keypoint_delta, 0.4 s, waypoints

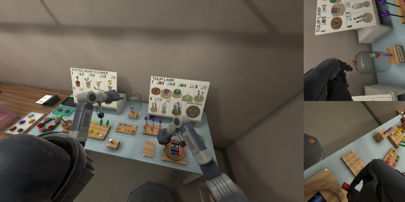R 88 682 280, 20 98 3, -97 20 -13, 3, tips 15 34 124, 16 57 125, 7 45 63, -10 43 56, -22 42 51. L -269 517 523, -27 77 58, -91 0 -42, 72, tips 15 12 123, 16 -105 124, 6 -44 75, -10 -40 66, -22 -39 60. Base. Camera 1572, 0 71 71, 100 0 0

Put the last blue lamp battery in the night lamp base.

R540504484490495545509496527t501513496i502487495m500500500r500500500l501499501 L500500500504500502496500498t500500500i500500500m500500500r500500500l501500500 B500500500
